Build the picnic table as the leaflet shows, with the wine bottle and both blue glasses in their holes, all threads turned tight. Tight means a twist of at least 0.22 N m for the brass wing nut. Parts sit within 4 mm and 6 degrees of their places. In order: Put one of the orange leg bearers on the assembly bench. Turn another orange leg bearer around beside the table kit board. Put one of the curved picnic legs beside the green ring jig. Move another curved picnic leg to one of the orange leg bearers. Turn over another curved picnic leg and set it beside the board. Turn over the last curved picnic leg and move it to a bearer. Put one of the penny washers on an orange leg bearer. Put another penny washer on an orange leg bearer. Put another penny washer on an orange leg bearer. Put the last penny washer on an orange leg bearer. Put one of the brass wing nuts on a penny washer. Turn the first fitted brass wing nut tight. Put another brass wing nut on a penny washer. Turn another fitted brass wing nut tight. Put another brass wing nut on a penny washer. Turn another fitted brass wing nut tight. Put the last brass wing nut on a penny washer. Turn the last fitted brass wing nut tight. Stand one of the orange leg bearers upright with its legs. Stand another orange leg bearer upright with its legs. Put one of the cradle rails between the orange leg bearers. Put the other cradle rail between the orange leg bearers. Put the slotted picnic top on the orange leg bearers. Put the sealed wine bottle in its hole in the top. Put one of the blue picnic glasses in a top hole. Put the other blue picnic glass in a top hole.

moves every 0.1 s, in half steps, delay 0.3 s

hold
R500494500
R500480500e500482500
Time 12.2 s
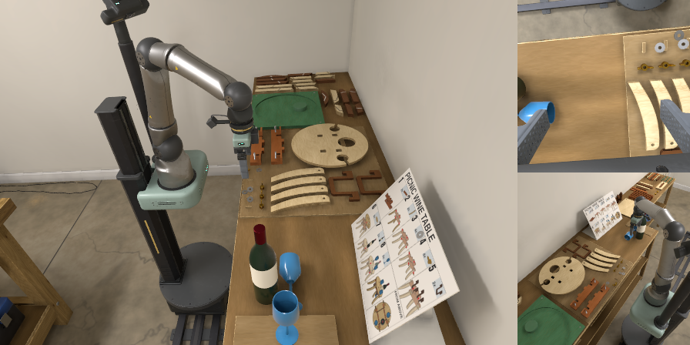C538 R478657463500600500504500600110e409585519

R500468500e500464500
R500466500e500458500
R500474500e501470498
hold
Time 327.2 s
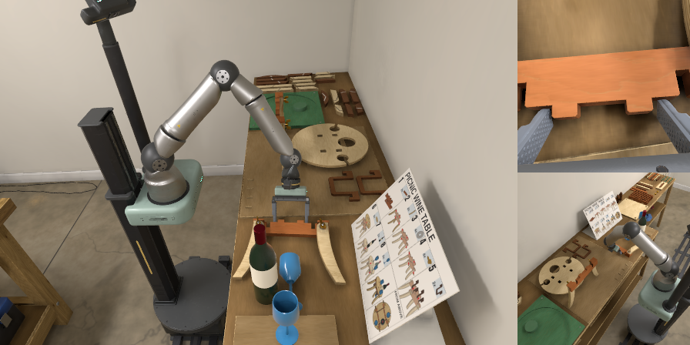C538 R511728466495586450401500511103e463607521

hold
R500500500500500500496
hold
R500500500500500500496
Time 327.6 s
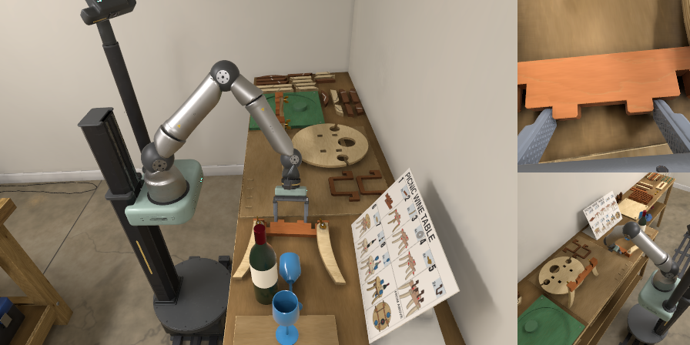C538 R511728466494586450401500511096e463607521

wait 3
R501456506
R502412511
R501394510
R501396510
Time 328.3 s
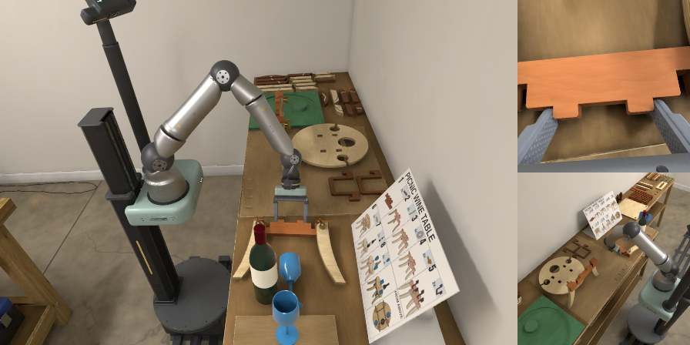C538 R511727466494586450401500511094e463607521

R503396509
R501396506
R500400493
R498404477
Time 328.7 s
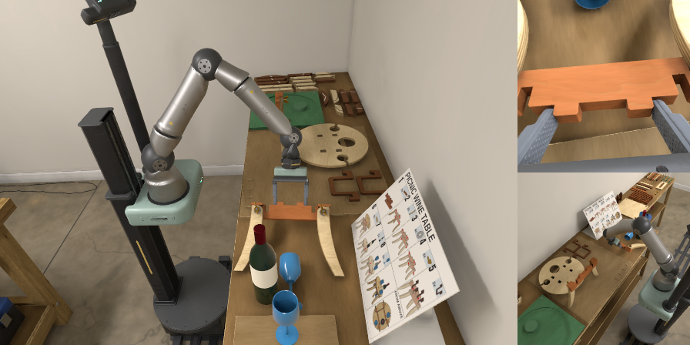C538 R511705469494587450401500512094e451596518

R494418453501500498500
R493432434507500497500
R490452420517500496500
R490468415524500496500
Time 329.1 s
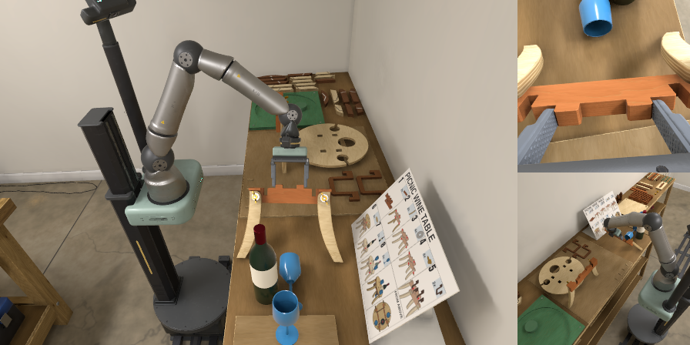C538 R511683466494587451401500511094e439587513

R491480418527502496500
R493488429527502496500
R494496446522500495500
R497504460517500496500e512508477
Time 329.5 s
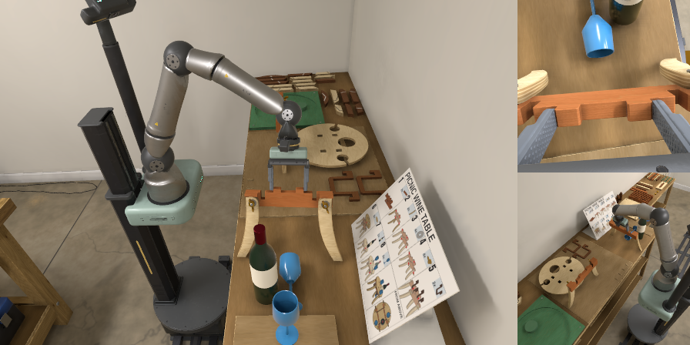C538 R509674448495593464401499511094e435584503

R497514475511500498500
R500520486506500499500
R499518494503500499500
hold
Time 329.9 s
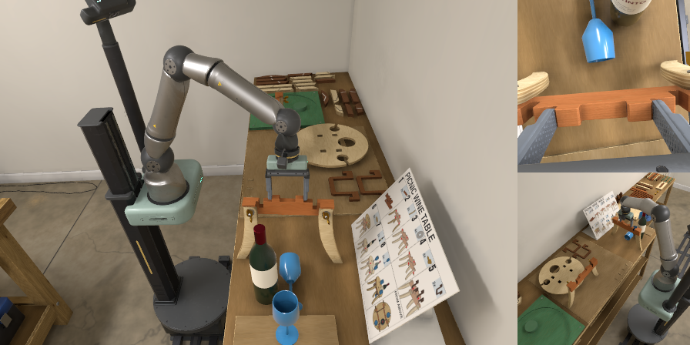C538 R508672437498598479401500511094e436585495

hold
R500516500500500500490
R500512500
R500494500
R501472503
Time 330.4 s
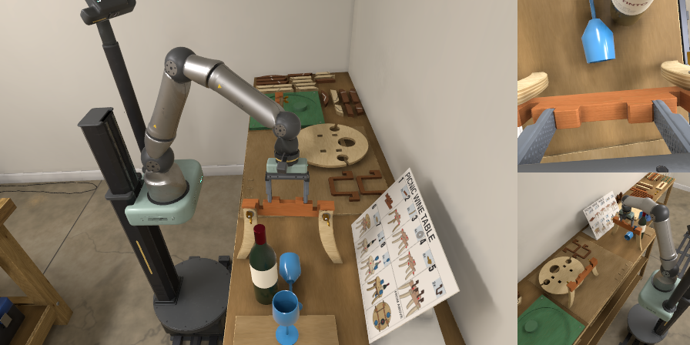C538 R508672436498598482401500511094e437586493

R501450503
R498446506498502499500
R495456526498508499500
R490466553498514499500
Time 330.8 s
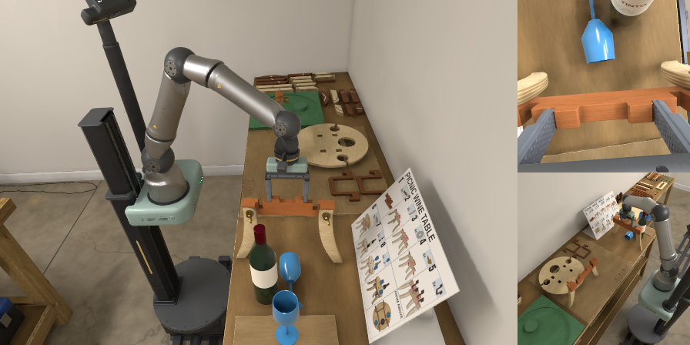C538 R508670436498598482401500511094e436585493

R482480579500522500500
R480494594501526498500
R477500602501528498500
R476500604500528500500
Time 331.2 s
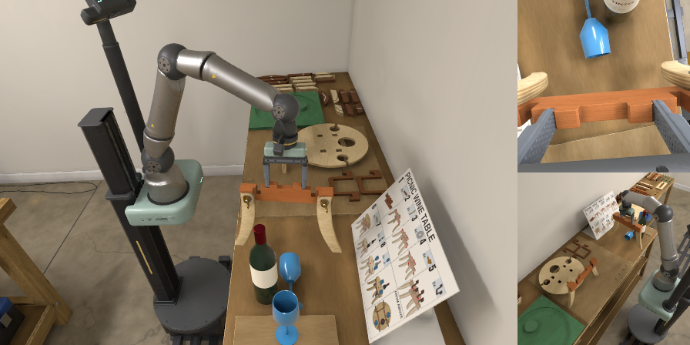C538 R506661442497598482402500517093e431583496

R478500605500528500500
R479500603500528500500
R477500602500530500500
R479500603503530499500
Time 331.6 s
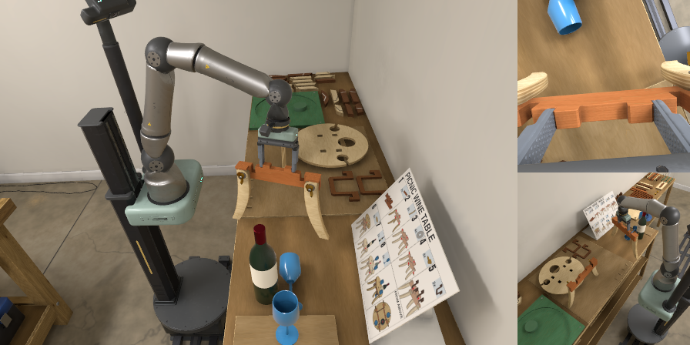C538 R501660463494598483408501539093e422579501

R479500603503528499500
R476500604500528500500
R476500604500528500500
R479500603500528500500
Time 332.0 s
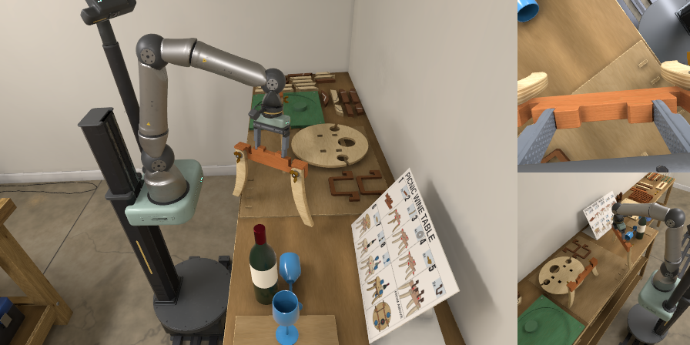C538 R496661486491599486419501559093e415578503

R479500603501528498500
R479500603501530498500
R477500602502530501500
R479502603502528501500
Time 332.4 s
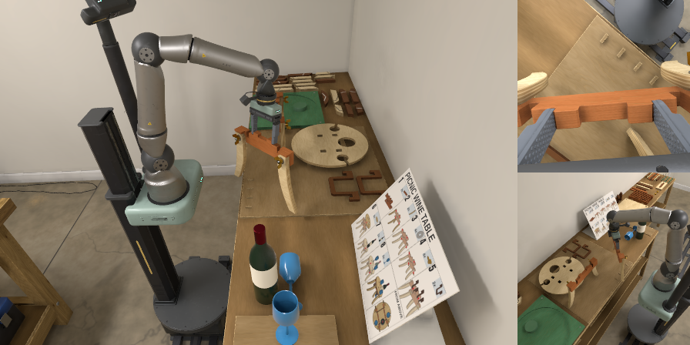C538 R491661509489599488434502575093e412577506

R479500603501528498500
R479500603501528498500
R479500603502528501500
R479500603502528501500
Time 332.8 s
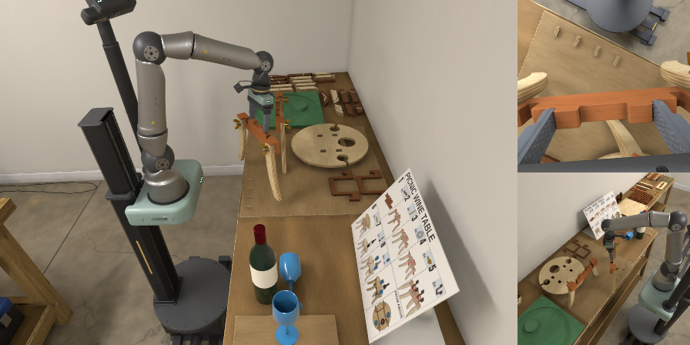C538 R486662532487599492454501589093e412577509

R476500604500528500500e509508537
R477500602500528500500
R480502601501528498500
R482504591501526498500
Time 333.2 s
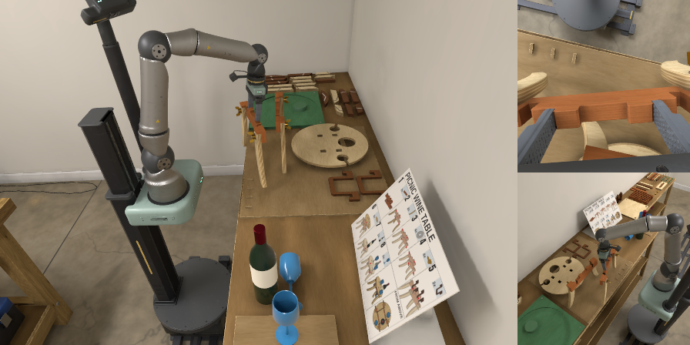C538 R481662555486599496475501597093e414578514

R486512570502520501500
R491520547502512501500
R495522523500506500500
R498518506
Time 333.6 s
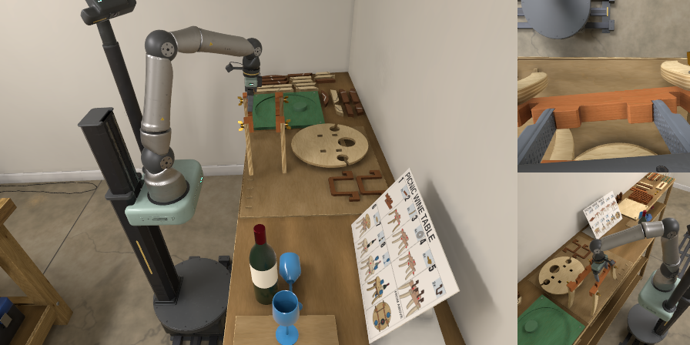C538 R476663577486599499497501600093e417581523

R501510498
hold
hold
hold
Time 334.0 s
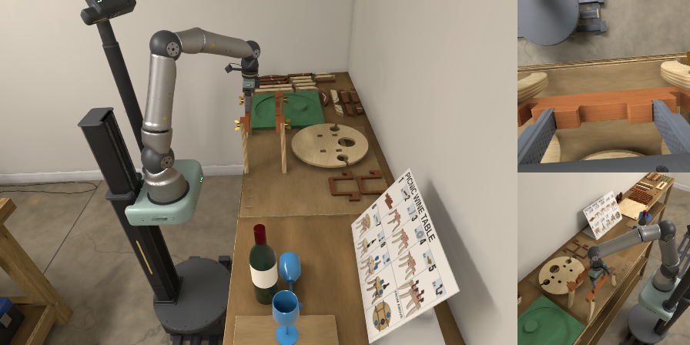C538 R475668584486599500503501600093e419582527

R500496500502500501500
R500498500
R500502500
R500502500
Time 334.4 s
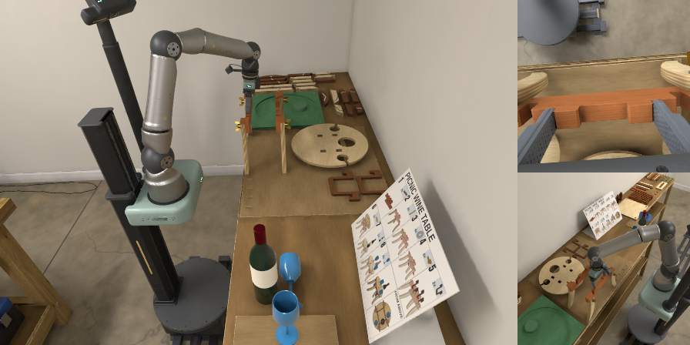C538 R475669584486599500503501600093e419582527

R500500500
hold
hold
hold
